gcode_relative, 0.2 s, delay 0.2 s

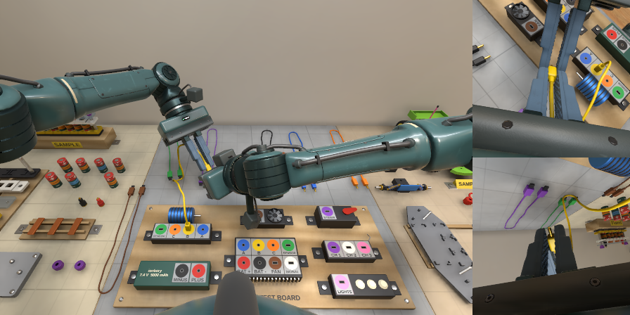R 467 53 911, 60 47 -65, -62 79 0, 10. L 489 70 923, -57 -46 -69, -62 78 -1, 10. Base. Head 0 43. Camera 112 0 1294, 73 0 -68, 0 -100 0

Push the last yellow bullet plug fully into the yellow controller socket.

T1 G91 G1 X0.0 Y0.0 Z0.0 A0.0 B0.0 C0.0 S23.7
T2 G91 G1 X0.0 Y0.0 Z0.0 A0.0 B0.0 C0.0 S0.0
